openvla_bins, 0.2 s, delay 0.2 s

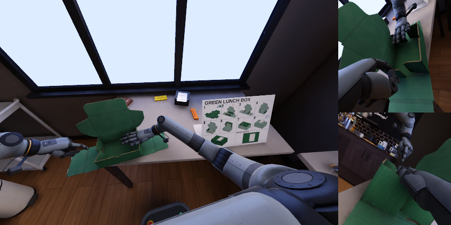R -189 205 690, -46 78 43, -86 -25 -45, 26, tips 51 106 74, 33 142 96, 6 153 101, -22 145 97. L -473 209 549, 0 72 69, -67 52 -53, 0, tips 35 -77 94, 30 -110 121, 6 -40 65, -13 -37 60. Base. Head -14 46. Camera 1427, 0 -70 -72

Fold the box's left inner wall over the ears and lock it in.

128 128 128 128 128 128 73 128 128 128 128 128 128 128 128 128 128 128 128 105 140 128 132 120 104 0 128 128 128 128 128 128 128 128 128 128 128 128 128 128 128 128 128
